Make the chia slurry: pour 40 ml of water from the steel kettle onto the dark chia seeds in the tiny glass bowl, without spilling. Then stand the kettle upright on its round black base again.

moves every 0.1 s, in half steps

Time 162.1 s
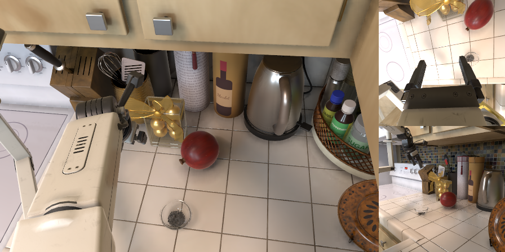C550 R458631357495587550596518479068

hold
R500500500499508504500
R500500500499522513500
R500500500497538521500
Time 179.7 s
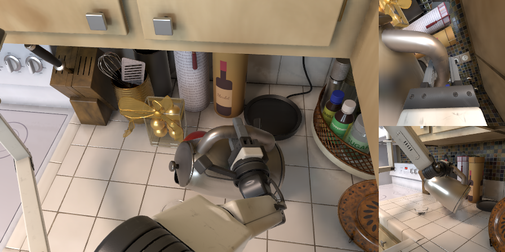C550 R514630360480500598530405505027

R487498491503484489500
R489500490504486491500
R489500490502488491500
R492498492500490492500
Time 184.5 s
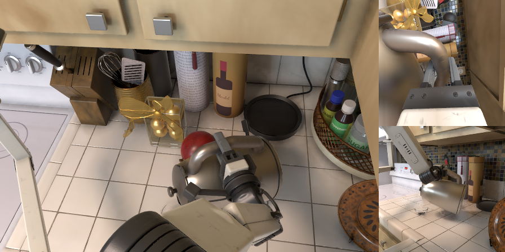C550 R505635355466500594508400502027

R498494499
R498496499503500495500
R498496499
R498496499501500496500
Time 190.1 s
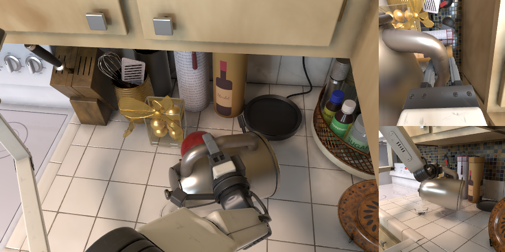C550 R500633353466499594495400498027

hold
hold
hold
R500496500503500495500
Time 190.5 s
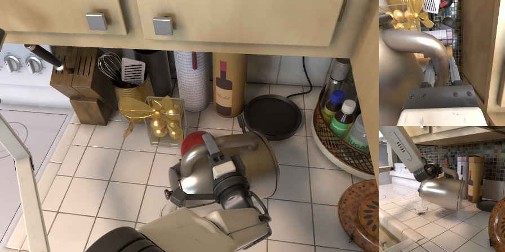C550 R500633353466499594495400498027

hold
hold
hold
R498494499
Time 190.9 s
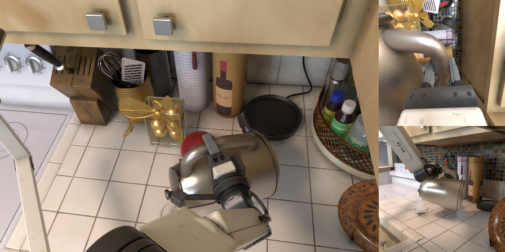C550 R500633353466499594495400497027

R498494499502500493500
hold
hold
hold
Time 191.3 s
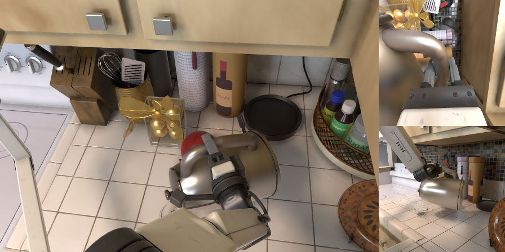C550 R500633353466499594494400497027

hold
hold
R498494501
hold
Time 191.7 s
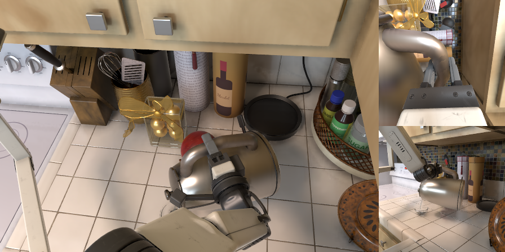C550 R500633353466499594494400497027

hold
hold
R499496498503500495500
hold
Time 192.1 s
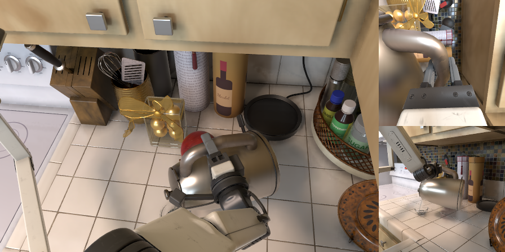C550 R499633353466499594494400497027

hold
R500494500
hold
hold
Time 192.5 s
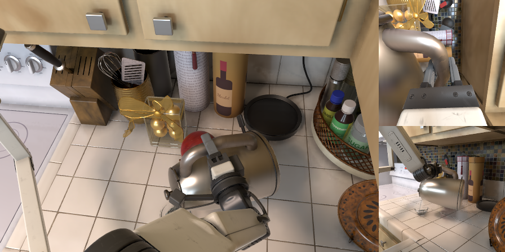C550 R499633353466499594494400497027

hold
R500496500503500495500
hold
hold
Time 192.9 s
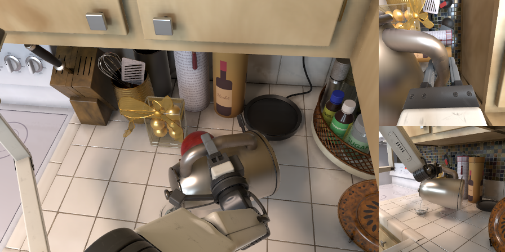C550 R499633353466499594494400497027

R498494499
hold
hold
hold
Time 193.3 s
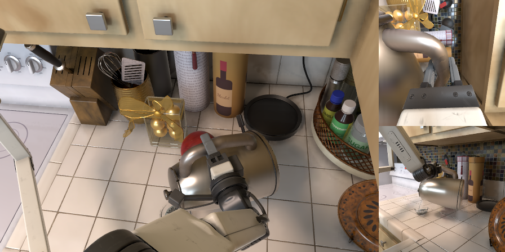C550 R499633353466499594494400497027

R500496500502500493500
hold
hold
hold
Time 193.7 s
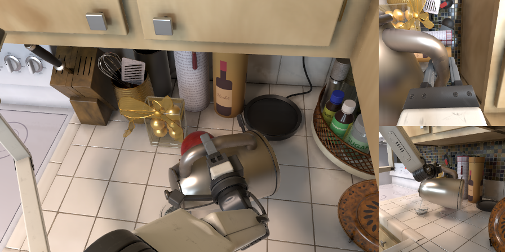C550 R499633353466499594492400497027

hold
hold
hold
hold
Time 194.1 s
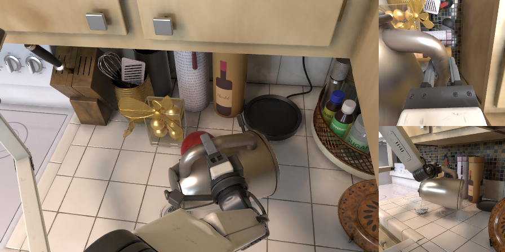C550 R499633353466499594493400497027

hold
hold
hold
hold
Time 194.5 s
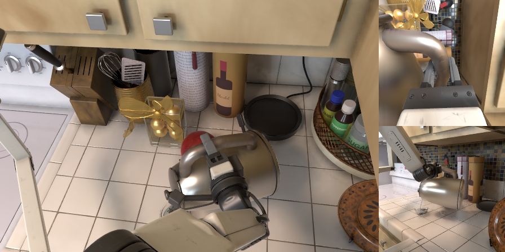C550 R499633353466499594493400497027

R505498503500500500500
R512500505499500504500
R516500504499500504500
R514500505499500504500
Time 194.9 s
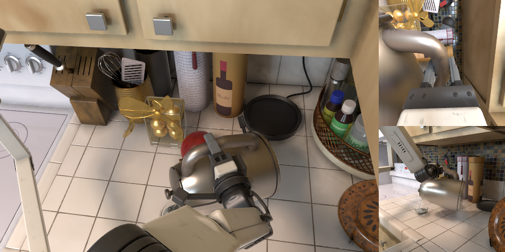C550 R501633354466499594497400498027

R511500503499500502500
R509500504500500500500
R507498502500500500500
R504498501
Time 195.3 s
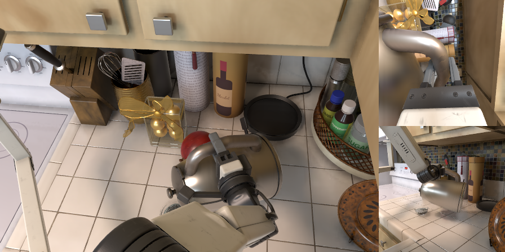C550 R503634355466500594501400500027

hold
hold
hold
R500496500501500498500
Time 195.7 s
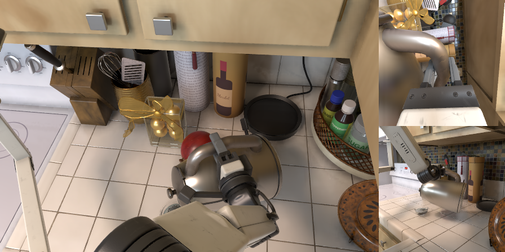C550 R503634354466500594502400500027

hold
hold
hold
hold
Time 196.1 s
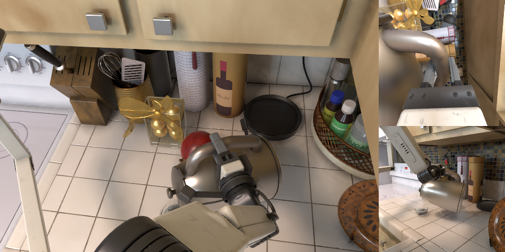C550 R503635355466500594502400500027

hold
hold
hold
hold
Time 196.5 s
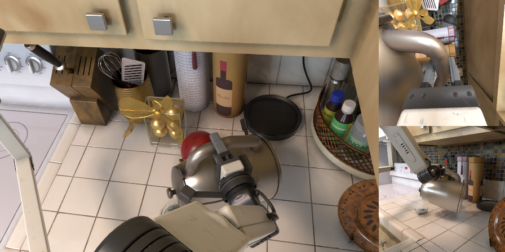C550 R503635355466500594502400500027

hold
hold
hold
hold
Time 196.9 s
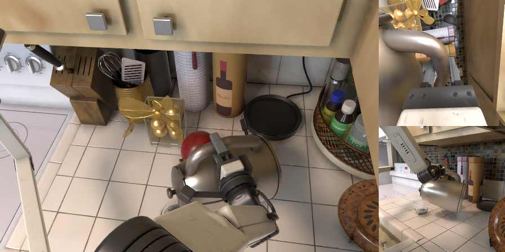C550 R503635355466500594502400500027

hold
hold
R502494501502500499500
R507494504501500502500
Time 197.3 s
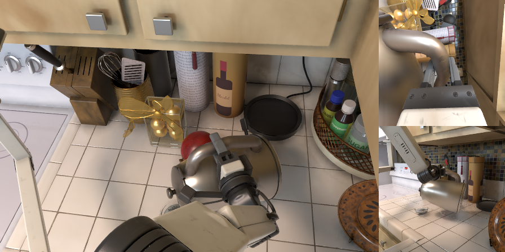C550 R503634355466499594503400500027

R516492506498500507500
R520492507497500511500
R526488512496502516500
R531482515494506518500
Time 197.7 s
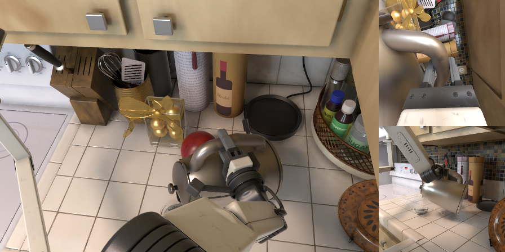C550 R508634356466499594514401504027

R536478517494514518500
R537480521496522518500
R533484522498528517500
R532488520498530517500
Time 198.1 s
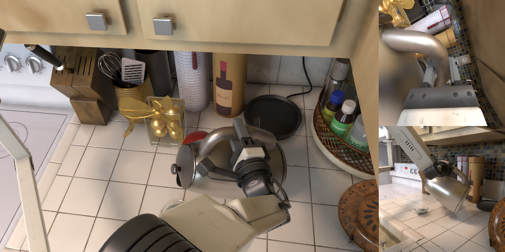C550 R515630361481499598529404505027

R531490517499530519500
R531490515501530518500
R528492513501528518500
R530494511501528520500
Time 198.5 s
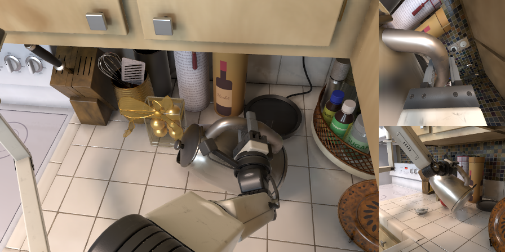C550 R522629365504499600543410497027

R532494510502528522500
R532496510504528522500
R530496511506526523500
R529498509506526523500
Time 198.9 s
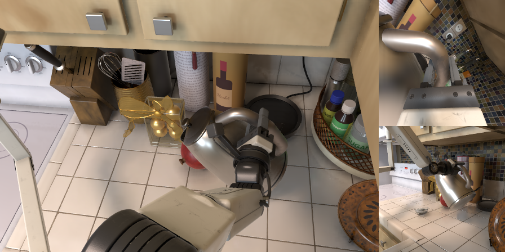C550 R529630367525499597555418485027

R529498509508526523500
R529500509511526524500
R527500507511526524500
R525500508511526524500
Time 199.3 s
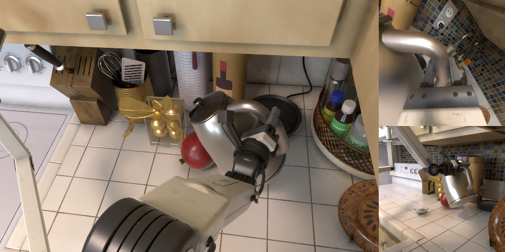C550 R535630369544498590562429468027

R527502507512526524500
R524500506516526523500
R524502504516526523500
R522502505518524522500
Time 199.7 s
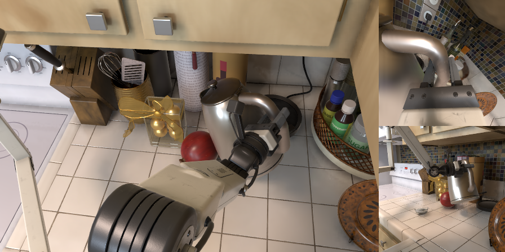C550 R540632370562499579564442449027

R520502505518526522500
R518500506520526522500
R518502504522526519500
R519502501524526519500
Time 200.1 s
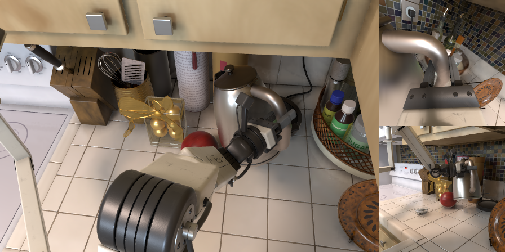C550 R545633371576499565558457431027

R518504504521526517500
R516502504523528515500
R513502503524528514500
R511502503526528514500
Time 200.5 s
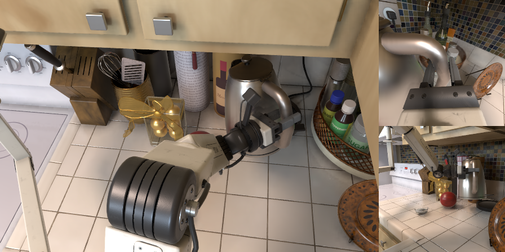C550 R548635372588499547545471415028

R509504504526528512500
R507504504525530508500
R507504504527530507500
R505504505527530507500
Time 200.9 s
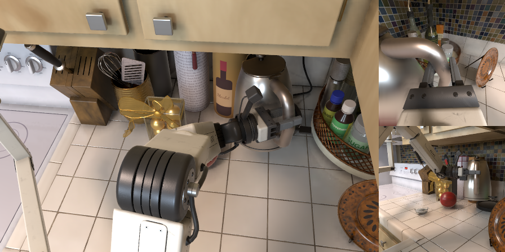C550 R550638372597500525525486404029

R502504506526528505500
R500506506526528504500
R500506506526526504500
R498504507526524504500
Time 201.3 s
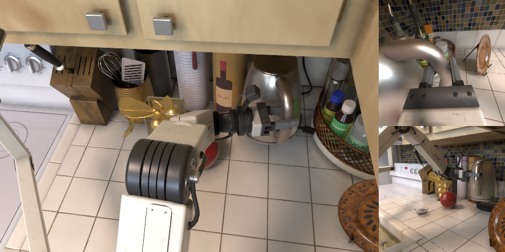C550 R551640373600501504504499400030

R497502505523518502500
R497502503521514501500
R497500503516512500500
R497498503514508498500
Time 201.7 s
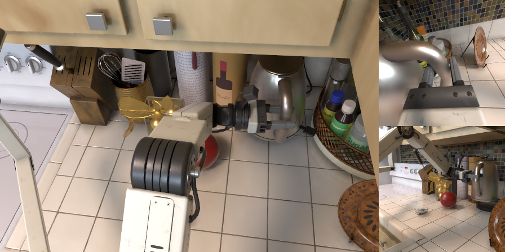C550 R550642374600503492492508401031

R499496502512504499500
hold
R500494500
hold
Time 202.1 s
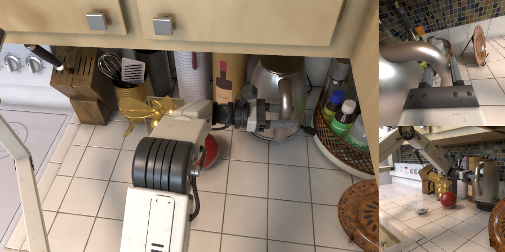C550 R550642374599503490490509401031

hold
R501496504
R503500510
R505508517508500500500
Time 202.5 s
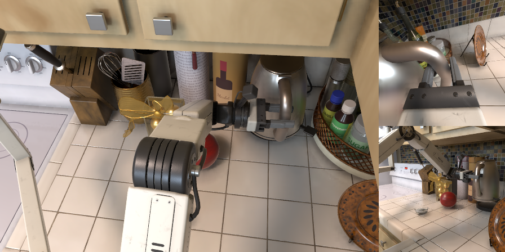C550 R550642375599503490490509401031

R506512521507502502500
R507516527505502503500
R509516533505500503500
R508514537
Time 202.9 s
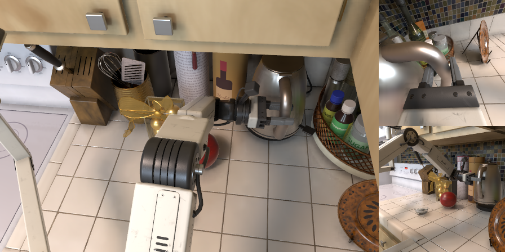C550 R551647381599505489488507401031

R508510537508500500500
R508508539
R510506537
R508510529
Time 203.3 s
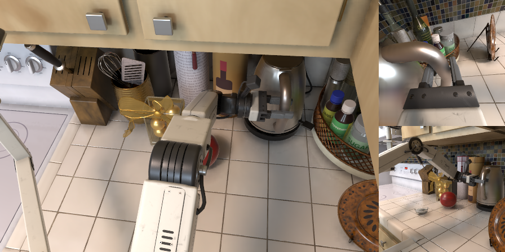C550 R553650389599506489488506401031

R505516517
R503516510
R501512504
R501510502
